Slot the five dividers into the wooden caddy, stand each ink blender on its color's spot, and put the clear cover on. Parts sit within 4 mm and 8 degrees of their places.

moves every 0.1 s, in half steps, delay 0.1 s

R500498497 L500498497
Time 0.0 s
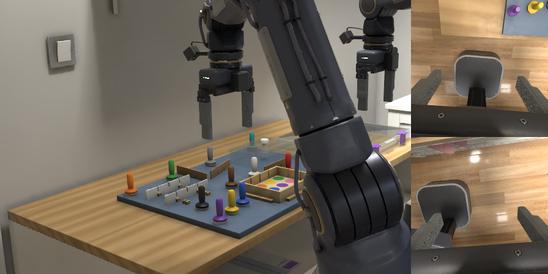C515 R598578598500600500568500573110e642497537 L510578544500600500568500573110e524499470

B501498500
B505491500
B510482500
B515474500
B519466500
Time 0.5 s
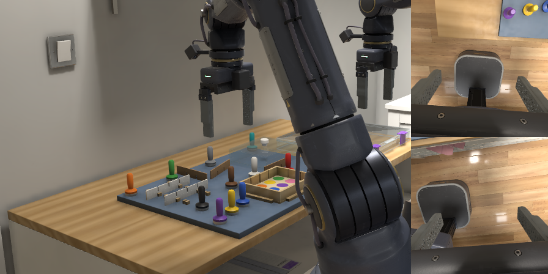C515 R599578603500600500568500573110e643497541 L511577549500600500568500573110e525499474

B523458500
B526451500
B529446500
B531443500
B533441500
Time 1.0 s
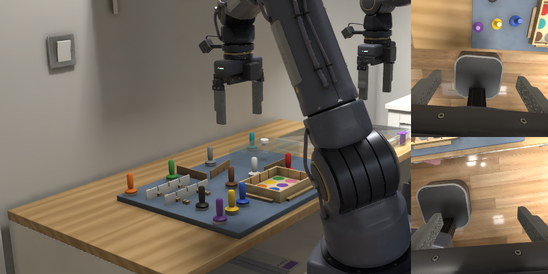C515 R607578631500600500568500573110e649497566 L518577577500600500568500573110e532499499

B534439501
B534438501
B533440500
B532443500
B529447500
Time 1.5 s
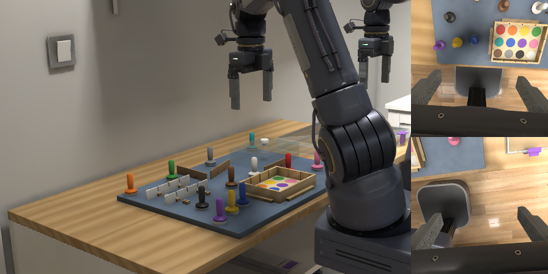C515 R615578667500600500568500573110e658497602 L528577613500600500568500573110e541499534

B526453500
B523457500
B520464500
B515473500
B510482500
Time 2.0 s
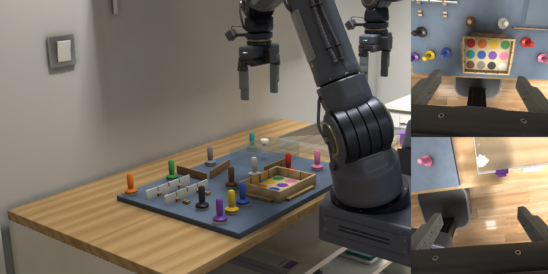C515 R622578692500600500568500573110e665497628 L534577638500600500568500573110e547499561

B505491500
hold
hold
hold
hold
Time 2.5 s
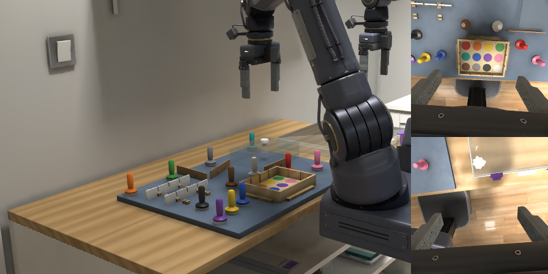C515 R622578695500600500568500573110e666497634 L534577641500600500568500573110e549499566

hold
hold
hold
R460516495500500500460 L465524497500500500460
R421532494500502500460 L429548496500502500460
R404540494500516500460 L422552495500514500460
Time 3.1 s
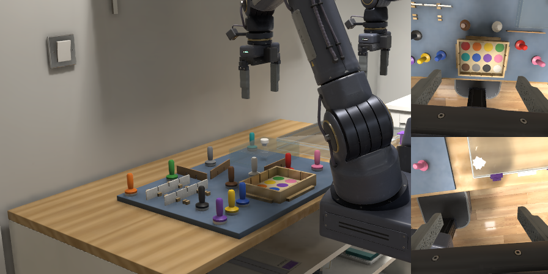C515 R620579695500600500568500573110e665497636 L533579641500600500568500573110e548500567

R413534493500530500460 L440538496500530500500
R423532491501536501460 L455530496501538501460
R422532492501540501460 L455532496501538501460
R421532494500540500460 L453532497500538500460
R419532495500538500500 L453532497500538500464
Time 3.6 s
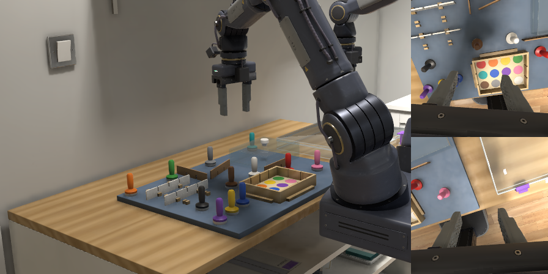C515 R597589694500600500584500554045e654499650 L516590641500600500584500554056e540505571

R421534494501538501500 L452532496500538500500
R421532494501540501500 L455530496500538500500
R423532494501540501500 L455530496501538501500
R423532494500538500500 L455532496501536501500
R423532494500538500500 L453530497500536500500
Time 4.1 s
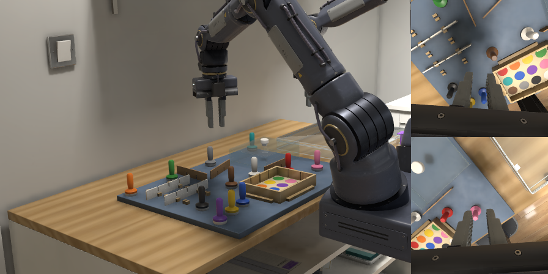C515 R576598693500600500598500520020e637504660 L504599640500600500598500522020e532510573

R422532495501538501500 L453530497500538500500
R422532495501538501500 L453530497500538500500
R422532495501540501500 L453532497501538501500
R423532494501538501500 L456532497501536501500
R425532495501538501500 L456530497500536500500
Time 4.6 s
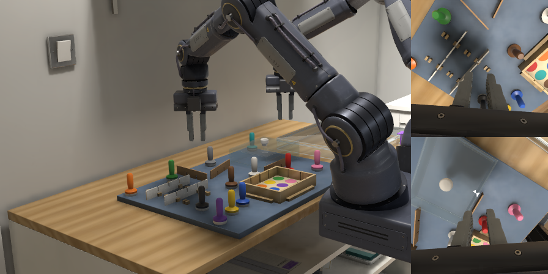C515 R554607692501600500599499485020e617511664 L491608640500600500599500487020e523518575

R422532495499538501500 L455530496500538500500
R422532495499538501500 L453532497500538500500
R423532494501538501500 L455530498501538501500
R423532494501538501500 L455530498501538501500
R431528495501540501500 L460526498500538500500
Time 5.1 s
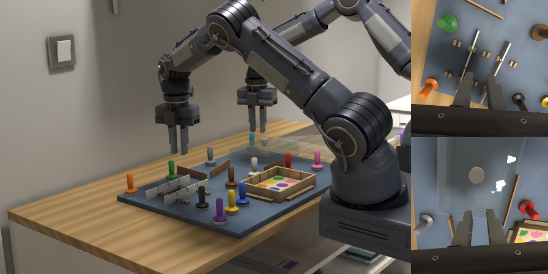C515 R534616691500600500588500452020e598522663 L478616640500600500589500454020e515527577

R445522497501536501500 L467522497500536500500
R470512497500522500500 L483512498500522500500
R493502499500508500500 L496502499501508501500
R503498500
hold
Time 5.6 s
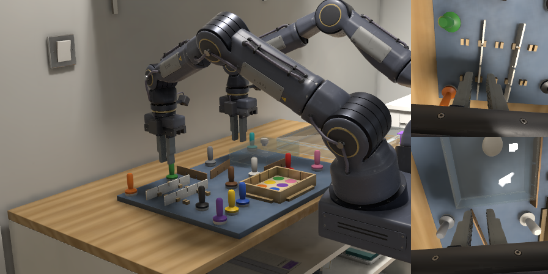C515 R522621690501600500573499432020e588531661 L471621639500600500575500434020e511533578

hold
hold
R504498498 L504498498
R506496500
hold
R503498500
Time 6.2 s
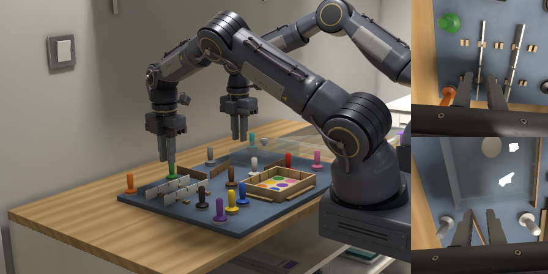C515 R522621690500600500573500432020e588530661 L471621639500600500575500434020e511533577

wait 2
L501534496
L501568493
L503576494
L501558499500500500500
L503540500
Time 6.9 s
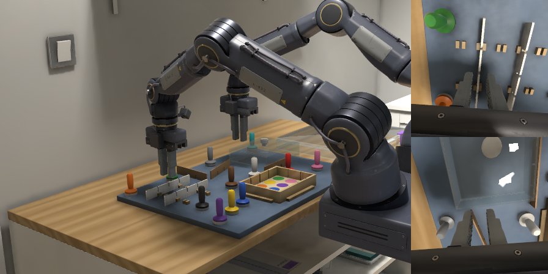C515 R522621690500600500573500432020e588530661 L471632639500600500575500434020e509538579

L501524499
L501510499
hold
hold
L503498500500500500480
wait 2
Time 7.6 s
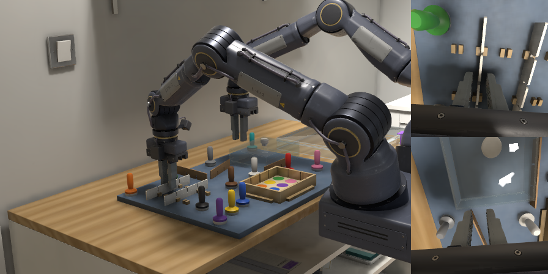C515 R522621690500600500573500432020e588530661 L471638639500600500575500434020e508541580

hold
hold
hold
L504480498
L507444498
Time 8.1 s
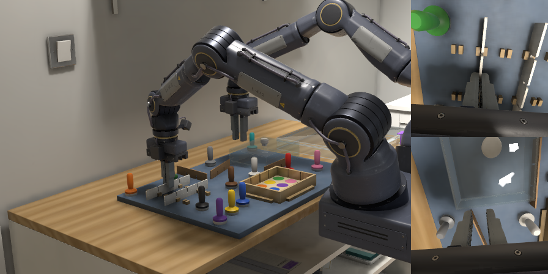C515 R522621690500600500573500432020e588530661 L471638639500600500575500434002e508541580

L525420499
L552420500499500501500
L575438499
L589458502499500501500
L599476500499500501500
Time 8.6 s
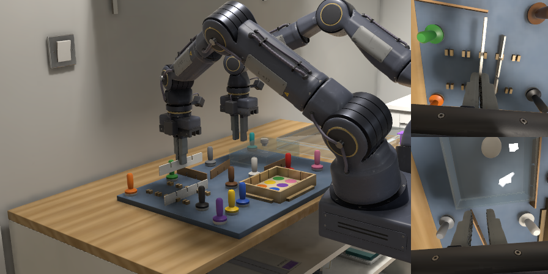C515 R522621690501600500573500432020e588530661 L483621639499600500575500434002e514528577

L602488500497500500500
L605496500497500500500
L603500501
L602502500499500501500
L603502499
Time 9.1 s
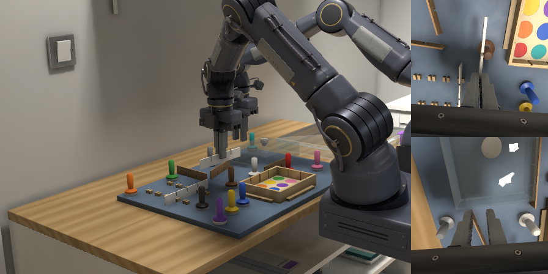C515 R522621690501600500573500432020e588530661 L510619639498600498576500434002e524517576

L603502499499500501500
L603502501
L596502500497500500500
L583502499
L559500498
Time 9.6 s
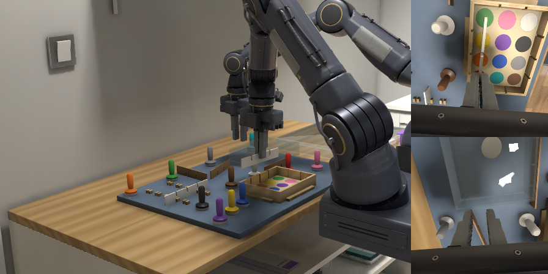C515 R522621690500600500573500432020e588530661 L536620639497600496576500435002e535512580

L530500498500500500500
hold
hold
hold
L498522496496500504509
L496544493493500507500
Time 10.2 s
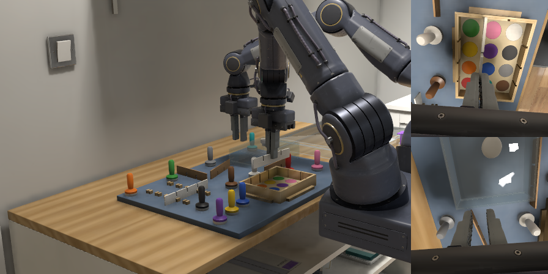C515 R522621690500600500573500432020e588530661 L541620639497600496576500435002e538511582

L497546494
L501530499499500501500
L504516501
L506506505
L504502507500500500509
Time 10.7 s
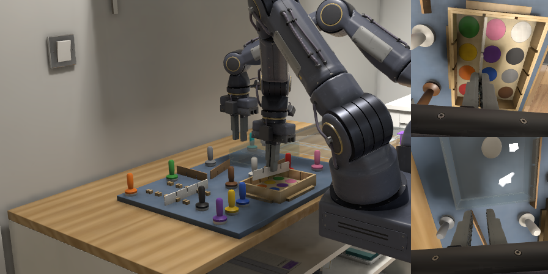C515 R522621690500600500573500432020e588530661 L541629639494600492576500435003e538515588

L500500506
L499500507
L500500506503500500500
L502504504506500497509
L504506504510500493500
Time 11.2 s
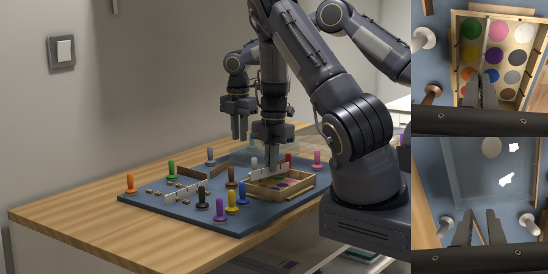C515 R522621690500600500573500432020e588530661 L540630640494599492575500434003e538516589

L507506504510500493500
L510504504507500496500
L511502503506500497500
L513504501
L510504498503500497500
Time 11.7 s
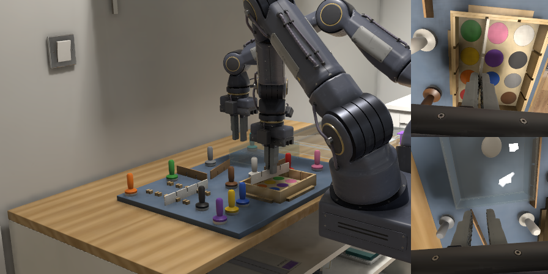C515 R522621690500600500573500432020e588530661 L541631640498600498575500434003e536516588

hold
L503502497503500497500
L501504499
L501510499
L500516500501500499500
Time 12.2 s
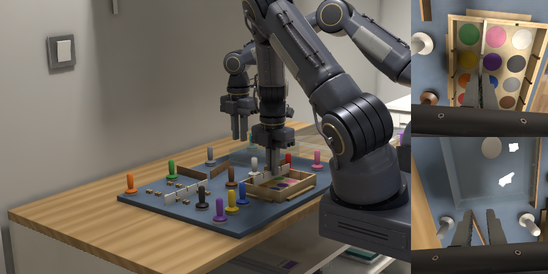C515 R522621690500600500573500432020e588530661 L542632640500600500575500434003e535516587

L499518499
L500518497500500500500
L501516499499500501500
L501514499
hold
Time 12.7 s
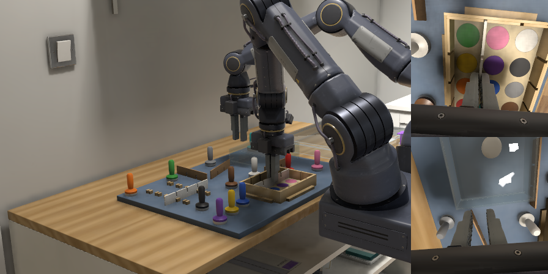C515 R522621690500600500573500432020e588530661 L542637640500600500575500434003e534519590

hold
hold
L501502499500500500511
hold
hold
hold
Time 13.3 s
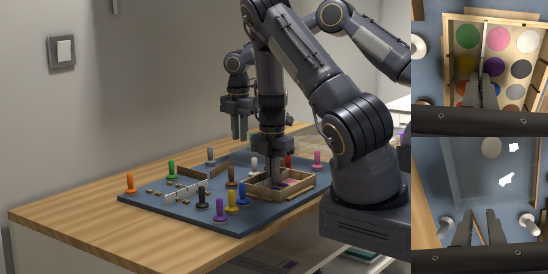C515 R522621690500600500573500432020e588530661 L542638640500600500575500434010e534519591

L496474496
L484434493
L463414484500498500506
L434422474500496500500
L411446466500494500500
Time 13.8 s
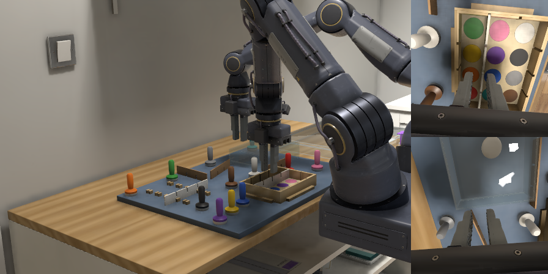C515 R522621690500600500573500432020e588530661 L538628639500600500576500435020e533514583

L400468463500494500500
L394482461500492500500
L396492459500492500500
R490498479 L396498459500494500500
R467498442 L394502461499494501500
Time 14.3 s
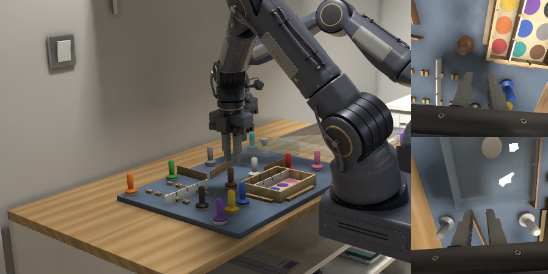C515 R522621690500600500573500432020e588530661 L512619629500600500580500440020e526512568

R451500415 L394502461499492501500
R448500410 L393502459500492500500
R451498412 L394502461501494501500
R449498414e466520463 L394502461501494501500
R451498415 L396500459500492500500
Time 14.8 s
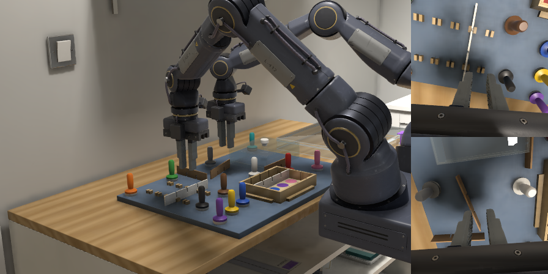C515 R510621671501600500573500432020e580532651 L483620618500600500583500445020e517518562

R452500414 L393500459499492501500
R452500414 L394502461500494503500
R452500416 L396502462501494501500
R452498416 L406500463500492500500
R451498415 L417500468499492501500
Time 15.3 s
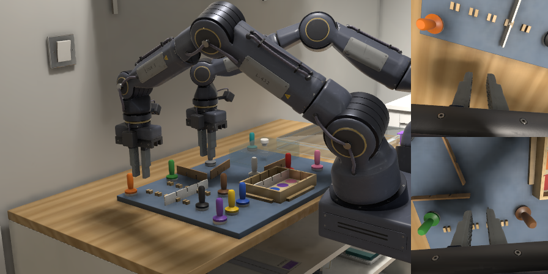C515 R497621648501600500573500432020e571539639 L454621608500600500587500450020e507529560

R455498419 L441500478
R463500432 L476498491
R475498451
R492498479
R501498496 L504498501
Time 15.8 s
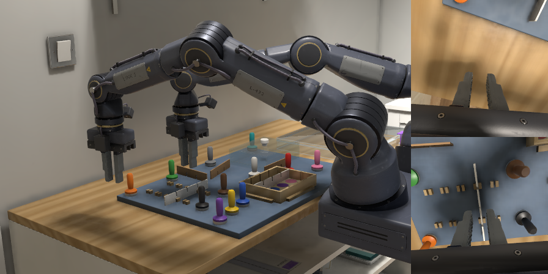C515 R485621629501600500573500432020e563552627 L441621603500600500588500453020e502537560

hold
hold
R497534497500496500500
R493568493499494501500
R497578494500494500500
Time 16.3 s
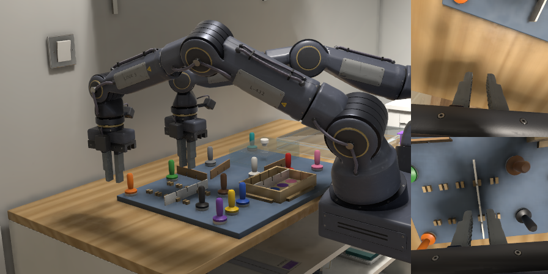C515 R485623629500600500574500433020e563555626 L441621603500600500588500453020e502536560

R501558499
R504538501
R504526501
hold
R503502500
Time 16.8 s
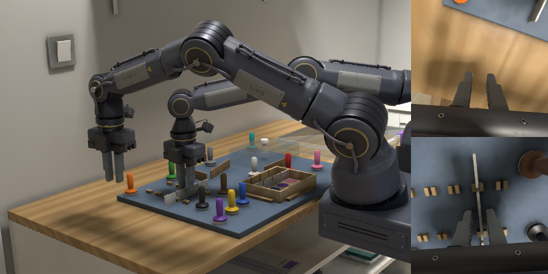C515 R484638628501600500576500435020e561563625 L441621603500600500588500453020e502536560

hold
R506498500499500501480
R506498500
hold
hold
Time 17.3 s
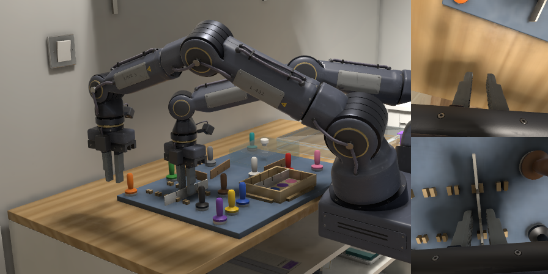C515 R484639628500600500576500435020e561563626 L441621603500600500588500453020e502536560

hold
hold
R506478500
R508444500
R521424501 L516496512
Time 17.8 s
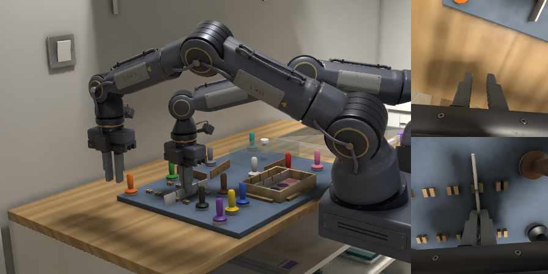C515 R484637628500600500576500435002e561562626 L441621603500600500588500453020e502537560

R547428503 L538496536
R567440505 L555498558
R585456506499500501500 L566498567
R603470507e567394531 L570498572
R615484507497500500500 L573496574
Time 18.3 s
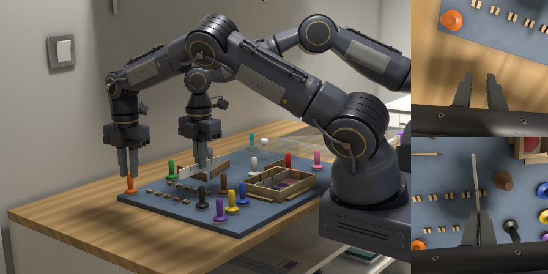C515 R496621629499600500576501435002e571535629 L451621614500600500588500453020e506533565

R619494508497500500500 L574498576
R615502509 L571498573
R618504509497500500500 L574498576
R619504508 L574498576
R616504508499500501500 L574498576
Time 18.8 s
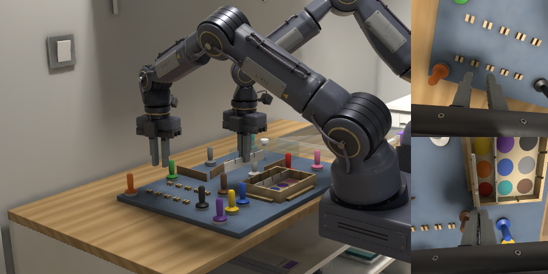C515 R525620631497600498576500434002e590514636 L469621633500600500588500453020e512530575

R603504507 L573498574
R584502505497500500500 L570498574
R552500503 L571500576
R521500501 L573500574
R504500498 L571498573
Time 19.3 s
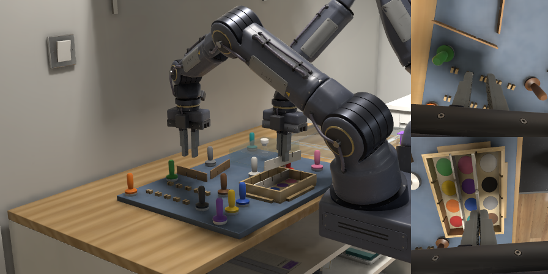C515 R549620633496600496576500435002e605505639 L488621653500600499588500453020e519532588

L568498570
L564498563
L554498554
L533498532
hold
